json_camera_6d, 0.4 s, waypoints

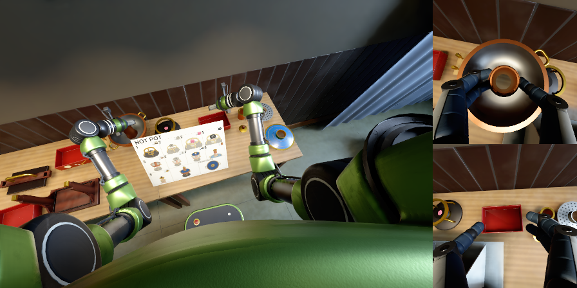R 20 -194 836, -19 -12 97, 94 -30 15, 71, tips 0 -45 145, 12 44 146, -12 44 146. L -454 -89 815, -23 -11 97, 92 -34 18, 39, tips 0 28 144, 12 -28 146, -12 -29 146. Base. Camera 907, 0 -44 -90
{"right": {"position": [0.020, -0.194, 0.836], "rotation": [-0.276, -0.946, -0.170, 0.942, -0.301, 0.146], "gripper": 0.071, "thumb": [0.000, -0.045, 0.145], "index": [0.012, 0.044, 0.146], "middle": [-0.012, 0.044, 0.146]}, "left": {"position": [-0.454, -0.089, 0.815], "rotation": [-0.313, -0.933, -0.178, 0.922, -0.344, 0.178], "gripper": 0.039, "thumb": [0.000, 0.028, 0.144], "index": [0.012, -0.028, 0.146], "middle": [-0.012, -0.029, 0.146]}, "base": [0.000, 0.000, 0.000]}

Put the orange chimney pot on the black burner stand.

{"right": {"position": [0.020, -0.194, 0.836], "rotation": [-0.276, -0.946, -0.171, 0.942, -0.302, 0.145], "gripper": 0.072, "thumb": [0.000, -0.045, 0.145], "index": [0.012, 0.044, 0.146], "middle": [-0.012, 0.044, 0.146]}, "left": {"position": [-0.337, -0.150, 0.851], "rotation": [0.099, -0.984, -0.150, 0.993, 0.107, -0.047], "gripper": 0.025, "thumb": [0.000, 0.001, 0.135], "index": [0.012, -0.006, 0.139], "middle": [-0.012, -0.006, 0.139]}, "base": [0.000, 0.000, 0.000]}
